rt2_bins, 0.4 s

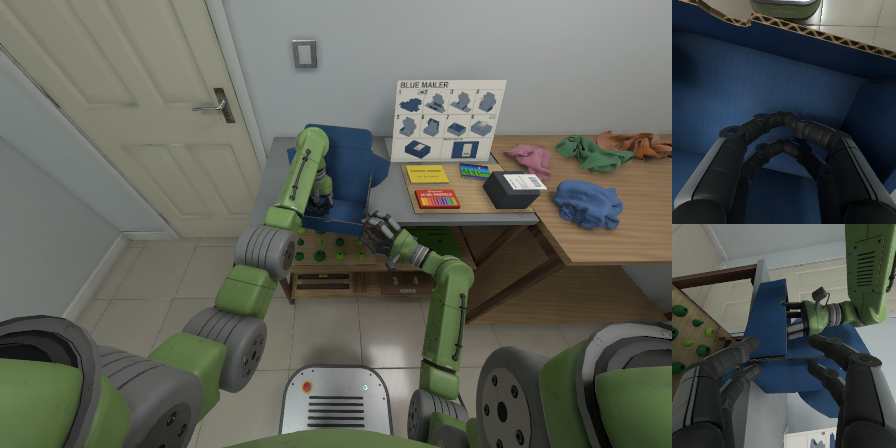R 505 -90 927, 62 78 -7, 12 -1 99, 54, tips 18 -35 146, 18 35 147, -18 36 147, -18 -35 146. L 624 58 876, -1 -4 -100, -3 100 -4, 0, tips 18 5 144, 18 -4 145, -18 -5 145, -18 5 144. Base. Camera 100 0 1460, 62 1 -79, 1 -100 0

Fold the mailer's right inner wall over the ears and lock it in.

0 136 133 136 82 112 126 145 128 128 128 128 128 128 128 127 128 128 128 128 128 128 128 128 128 128 255 128 128 128 128 128 128 128 128 128 128 128 128 128 128 128
